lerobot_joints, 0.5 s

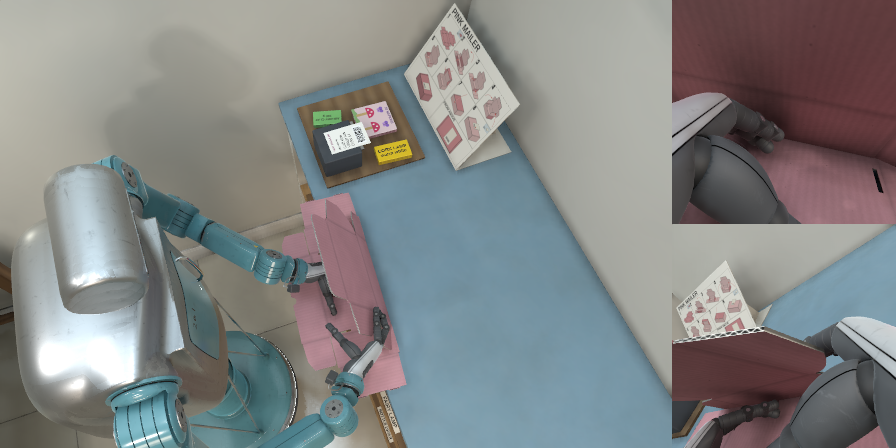R joints 2 20 -8 102 84 -46 21, 441 -99 110, -1 98 -19, 99 -1 -12, 96, tips 15 -12 123, 23 104 125, 7 110 124. L joints 13 15 -49 99 -24 -43 109, 461 -9 22, 36 -69 -63, -91 -42 -5, 96, tips 15 12 123, 21 -106 124, 5 -104 125. Torso joints 390. Base. Camera 329 -442 1354, 11 43 -90, 94 -33 -4
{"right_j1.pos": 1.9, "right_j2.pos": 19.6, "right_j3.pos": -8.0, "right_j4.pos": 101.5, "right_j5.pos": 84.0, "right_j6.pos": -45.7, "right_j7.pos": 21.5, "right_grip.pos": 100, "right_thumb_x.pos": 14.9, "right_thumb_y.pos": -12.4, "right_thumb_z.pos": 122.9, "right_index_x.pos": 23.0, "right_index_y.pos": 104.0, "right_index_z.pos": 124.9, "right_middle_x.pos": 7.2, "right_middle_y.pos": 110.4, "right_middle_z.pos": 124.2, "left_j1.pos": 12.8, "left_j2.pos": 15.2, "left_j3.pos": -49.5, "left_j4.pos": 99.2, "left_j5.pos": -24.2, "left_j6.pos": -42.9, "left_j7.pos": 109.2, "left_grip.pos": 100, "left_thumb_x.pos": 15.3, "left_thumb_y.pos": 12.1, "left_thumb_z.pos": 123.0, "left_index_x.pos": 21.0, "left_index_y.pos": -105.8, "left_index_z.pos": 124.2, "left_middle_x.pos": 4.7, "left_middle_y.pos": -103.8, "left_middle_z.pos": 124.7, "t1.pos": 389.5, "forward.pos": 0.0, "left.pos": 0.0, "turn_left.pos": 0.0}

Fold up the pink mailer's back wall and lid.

{"right_j1.pos": 9.6, "right_j2.pos": 20.0, "right_j3.pos": -10.3, "right_j4.pos": 95.9, "right_j5.pos": 81.6, "right_j6.pos": -48.9, "right_j7.pos": 30.6, "right_grip.pos": 100, "right_thumb_x.pos": 15.1, "right_thumb_y.pos": -11.6, "right_thumb_z.pos": 122.9, "right_index_x.pos": 22.1, "right_index_y.pos": 105.7, "right_index_z.pos": 124.0, "right_middle_x.pos": 2.4, "right_middle_y.pos": 101.2, "right_middle_z.pos": 126.2, "left_j1.pos": 13.4, "left_j2.pos": 15.3, "left_j3.pos": -49.9, "left_j4.pos": 97.6, "left_j5.pos": -20.9, "left_j6.pos": -43.0, "left_j7.pos": 109.0, "left_grip.pos": 91, "left_thumb_x.pos": 15.1, "left_thumb_y.pos": 12.3, "left_thumb_z.pos": 123.0, "left_index_x.pos": 21.0, "left_index_y.pos": -105.5, "left_index_z.pos": 124.2, "left_middle_x.pos": -4.3, "left_middle_y.pos": -92.8, "left_middle_z.pos": 127.8, "t1.pos": 388.7, "forward.pos": -0.1, "left.pos": -0.2, "turn_left.pos": 0.0}
